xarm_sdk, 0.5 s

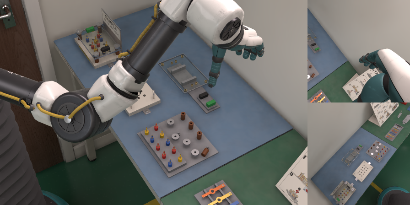R 355 -666 510, 0 0 -100, 100 0 0, 96, tips 15 -12 123, 21 106 124, 4 106 125, -13 107 122, -28 104 102. Base. Camera -280 -967 1145, 53 42 -74, 61 -79 -1
arm.set_servo_cartesian([355.1, -665.6, 510.1, -180.0, -0.1, 90.0])
arm.set_gripper_position(850)
arm.move_thumb(14.9, -12.0, 123.1)
arm.move_index(21.1, 105.6, 124.2)
arm.move_middle(3.9, 106.3, 125.3)
arm.move_ring(-12.5, 106.7, 121.6)
arm.move_little(-28.1, 104.4, 102.2)
base.move(0.0, 0.0, 0.0)

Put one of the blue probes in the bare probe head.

base.move(-36.5, -3.9, 6.6)
